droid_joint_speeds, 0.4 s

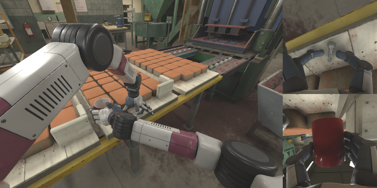R joints 84 -10 91 82 14 42 150, 573 347 895, 52 77 -37, -83 56 0, 71, tips 0 -47 145, 23 40 147, 0 42 147, -23 41 147. L joints 130 0 1 69 0 -44 -60, 693 237 780, 0 -1 -100, -49 87 -1, 26, tips 0 23 129, 23 -102 129, 0 -21 131, -23 -103 129. Torso joints 129. Camera 226 30 1284, 78 28 -57, 33 -94 0

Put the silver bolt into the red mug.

[0.00, 0.00, 0.00, 0.00, 0.00, 0.00, 0.00, 0.55, 0.000, 0.000, 0.000, 0.000, 0.000, 0.000, 0.000, 0.000, 0.000, 0.000, 0.000, 0.000, -0.01, 0.00, 0.00, -0.01, 0.00, 0.00, 0.00, 0.87, 0.000, -0.012, -0.001, 0.000, 0.000, 0.000, 0.000, 0.013, -0.001, 0.000, 0.000, 0.000, 0.000]
